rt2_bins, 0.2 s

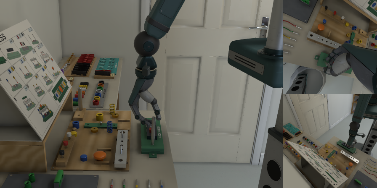R 97 456 108, -37 -48 -80, 49 63 -60, 23, tips 15 28 124, 24 66 126, 6 66 126. Base. Camera -768 759 558, 89 -27 -37, -28 -96 3

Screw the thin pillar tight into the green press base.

0 127 128 128 128 128 213 194 128 128 128 128 128 128 128 128 128 128 128 128
